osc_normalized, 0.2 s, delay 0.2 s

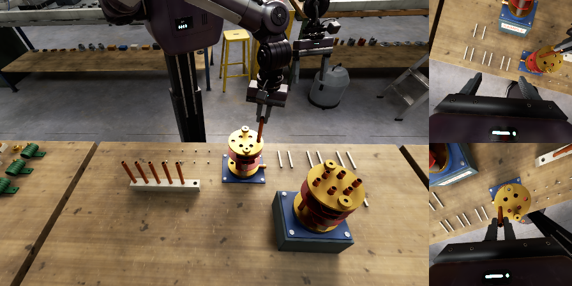R 513 62 286, -1 0 -100, -71 -71 1, 13. L 478 271 348, 37 -13 -92, -34 -94 0, 82. Base. Camera 898 -288 736, -61 28 -75, 46 89 -4

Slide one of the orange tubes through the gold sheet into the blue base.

[0.004, 0.002, -0.175, 0.000, 0.000, 0.000, 1.00, 0.000, 0.000, 0.000, 0.000, 0.000, 0.000, -0.50, 0.000, 0.000, 0.000]
